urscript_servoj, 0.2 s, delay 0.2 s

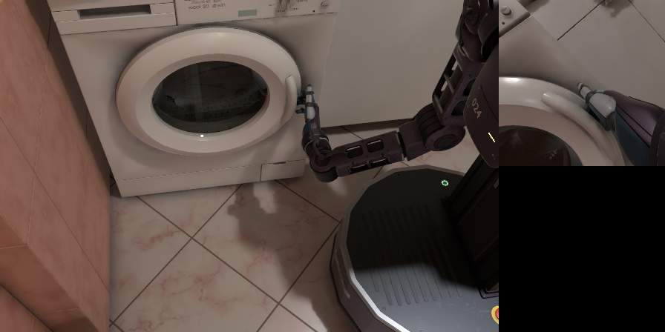R joints -5 -3 3 75 -96 -81 -159, 355 -351 467, 70 -72 0, -72 -70 0, 0, tips 54 80 67, 19 68 88, 4 71 92, -11 68 88, -26 57 77. Torso joints 375. Camera 594 448 1417, -10 -54 -83, -99 15 2
servoj([-0.0934, -0.0473, 0.0535, 1.3012, -1.6762, -1.4161, -2.7738])
rq_move(255)
set_thumb([0.054, 0.080, 0.067])
set_index([0.019, 0.068, 0.088])
set_middle([0.004, 0.071, 0.092])
set_ring([-0.011, 0.068, 0.088])
set_little([-0.026, 0.057, 0.077])
set_torso([0.375])

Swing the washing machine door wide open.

servoj([-0.0619, -0.0434, 0.0532, 1.2728, -1.6754, -1.4081, -2.7763])
set_index([0.019, 0.067, 0.089])
set_middle([0.004, 0.070, 0.093])
set_ring([-0.011, 0.064, 0.089])
set_little([-0.026, 0.057, 0.076])
